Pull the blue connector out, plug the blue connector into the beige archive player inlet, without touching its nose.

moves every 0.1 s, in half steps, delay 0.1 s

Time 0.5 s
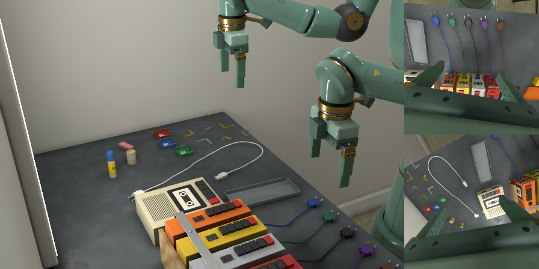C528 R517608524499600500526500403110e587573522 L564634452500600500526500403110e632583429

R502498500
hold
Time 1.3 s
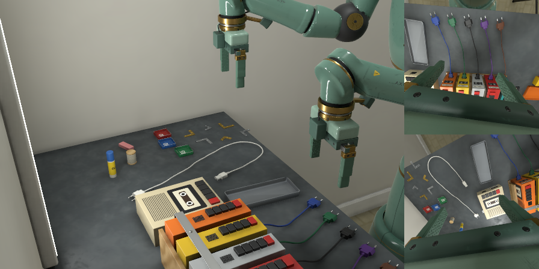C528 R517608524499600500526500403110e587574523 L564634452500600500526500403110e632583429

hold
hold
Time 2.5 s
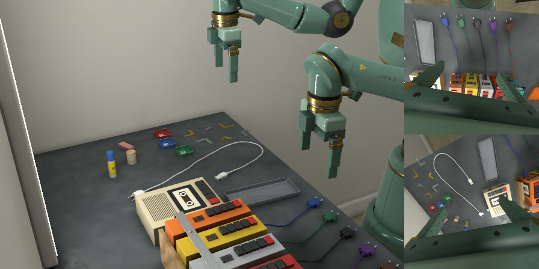C528 R513608535499600500526501403110e583575536 L559634463500600500526500403110e628583437

B508449500
B509446500
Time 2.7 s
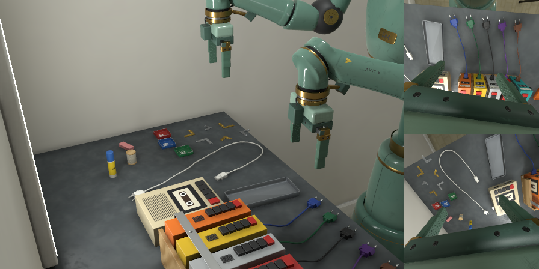C528 R508608544499600500526501403110e579575545 L555633472500600500526500403110e624583446

B509446500
B508446500
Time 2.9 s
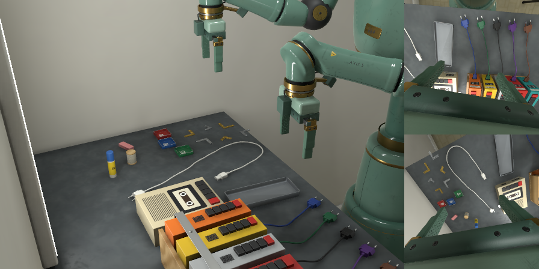C528 R504608555499600500526500403110e574575555 L551633483500600500526500403110e620583457

B508449500
B507453500
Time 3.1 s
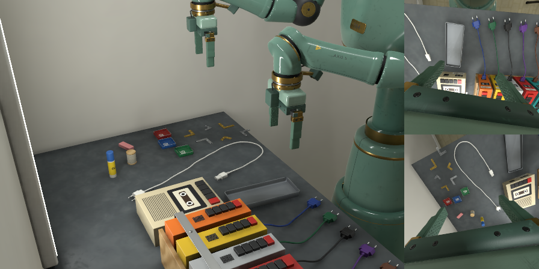C528 R499608565500600500526500403110e569575566 L546633493500600500526500403110e615583467

B506459499
B505466499
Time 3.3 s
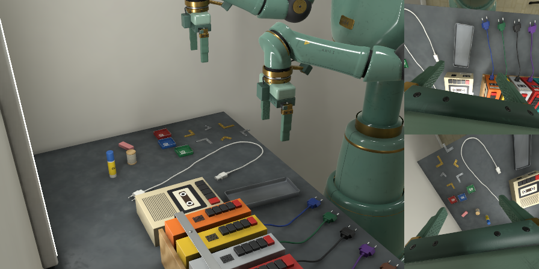C528 R495608574500600500526500403110e565575575 L542633502500600500526500403110e611583477

B504475500
B503484500
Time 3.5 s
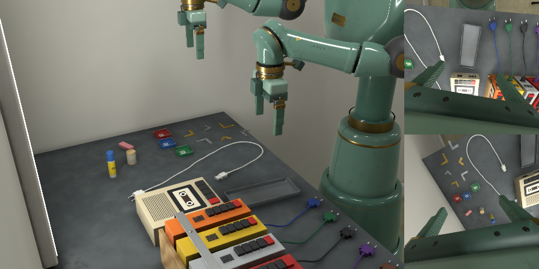C528 R492608581500600500526500403110e562575582 L539633509500600500526499403110e608583483

hold
hold
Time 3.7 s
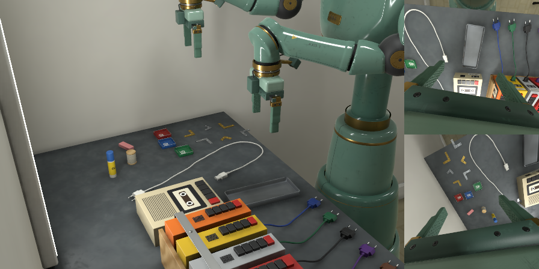C528 R491608583500600500526500403110e561575586 L538633511500600500526499403110e606583487

hold
hold
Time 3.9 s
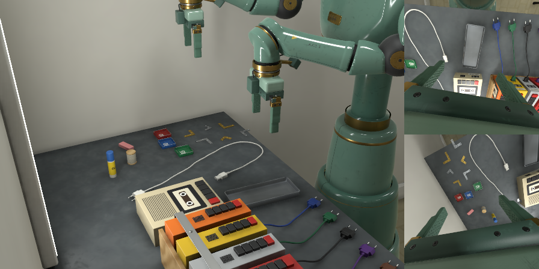C528 R491608583500600500526500403110e561575586 L538633510500600500526500403110e606583487

hold
hold
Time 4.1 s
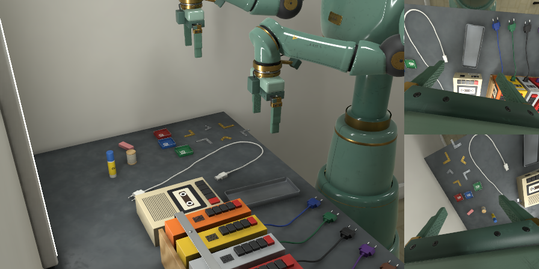C528 R491608583499600500526500403110e561575586 L538633510500600500526500403110e606583487

hold
hold
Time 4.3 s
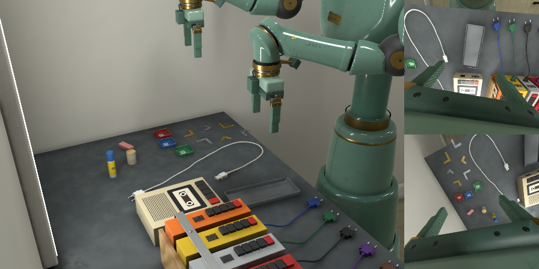C528 R491608583500600500526500403110e561575586 L538633511500600500526500403110e606583487

hold
R500508500e500508500 L500508500e500508500
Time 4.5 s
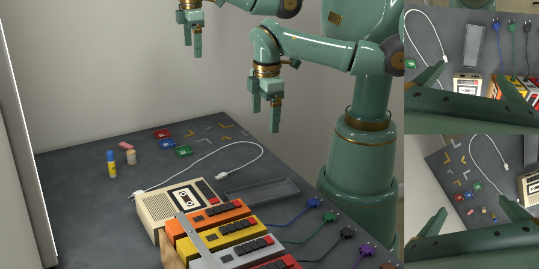C528 R491608583499600500526500403110e561575586 L538633510500600500526500403110e606583487

R500520502e500520500 L500520500e500520500
R500534500e500534500 L500532500e500534500
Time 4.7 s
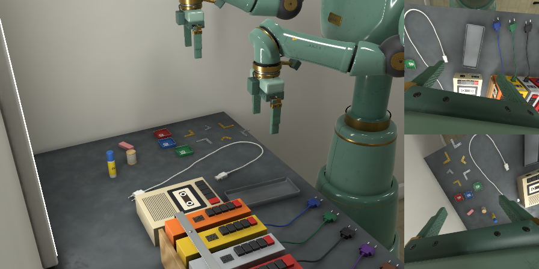C528 R491609583499600500526500403110e561575586 L538635510500600500526500403110e606583487

R500544500e500542498 L502544500e500542498
R502554500e503546495 L502554500e499544496
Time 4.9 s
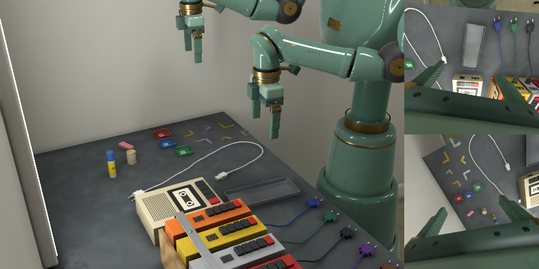C528 R491613583500600500526500403110e561579586 L538639510500600500526500403110e606587487

R502552500e503544496 L500552500e498544498
R500546498e500544498 L500544500e500542500
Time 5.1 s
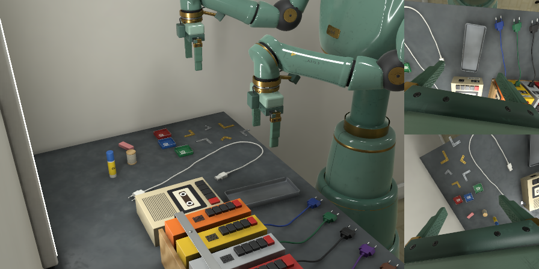C528 R492619583500600500526500403110e561584585 L538645510501600500526500403110e606591487

R500538500e498544502 L500538500e500544500
R500540500e498544500 L502542500e500544500
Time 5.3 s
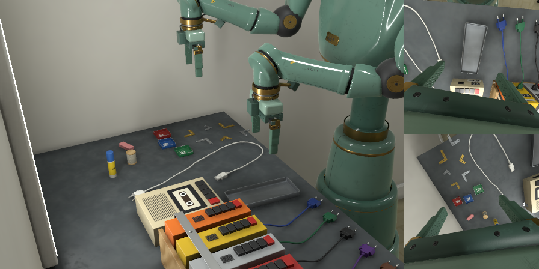C528 R491624583500600500526500403110e561588585 L538649510500600500526500403110e606596486

R500542500e500544500 L500544500e500544500
R500542500e500544500 L502542500e500544500
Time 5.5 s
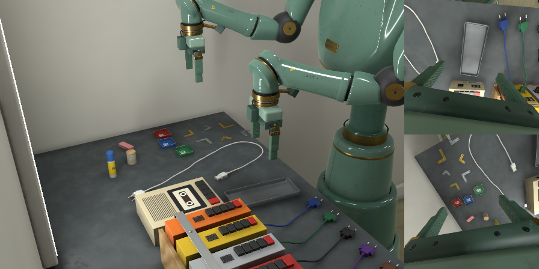C528 R491628583500600500526500403110e561593585 L538654510500600500526500403110e606600486

R500540500e498544502 L500538500e500544500
R502542500e498546502 L502542500e500544500
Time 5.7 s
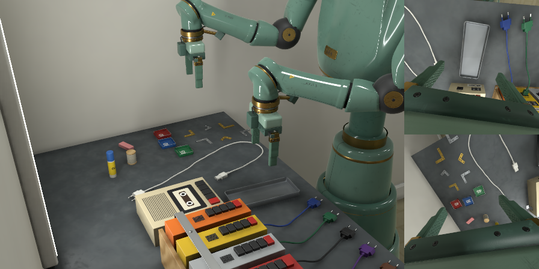C528 R491633583499600500526500403110e561598585 L538658510500600500526500403110e606605486

R502540500e500546502 L500542500e500544502
R500542500e498544500 L500542500e500544500
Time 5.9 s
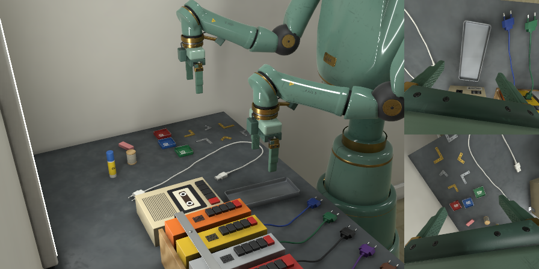C528 R491637583500600500526500403110e561602585 L538663510500600500526500403110e606610486

R500540500e498544502 L500540500e500544500
R500532500e495544505 L500532500e500544502
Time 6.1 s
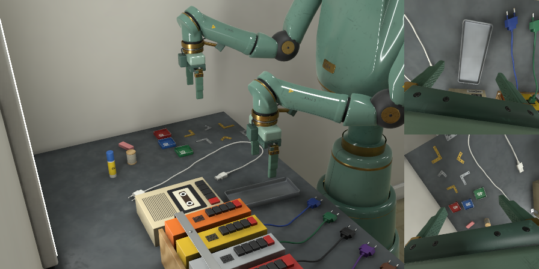C528 R491642583500600500526500403110e561607585 L538667510500600500526500403110e606614486

R500520500e494536507 L500520500e501536504
R500506500
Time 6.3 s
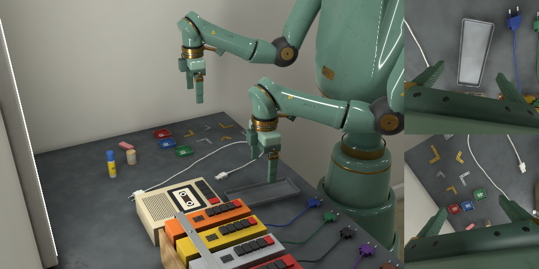C528 R491645583500600500526500403110e561612586 L538671510500600500526500403110e606619487

hold
hold
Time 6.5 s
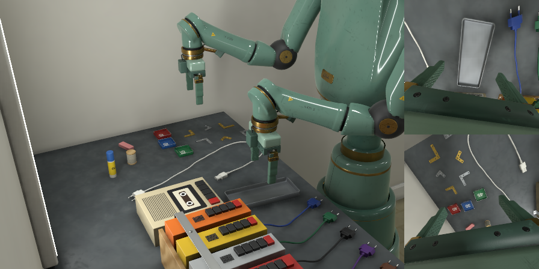C528 R491645583499600500526500403110e560614587 L538671510500600500526500403110e606621487

hold
hold
L497498477496498509489
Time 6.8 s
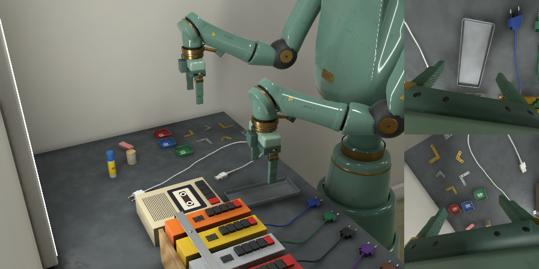C528 R491645583499600500526500403110e560614587 L538671510500600500526500403110e606621487

L492494451494494519475
L489494424493492525500
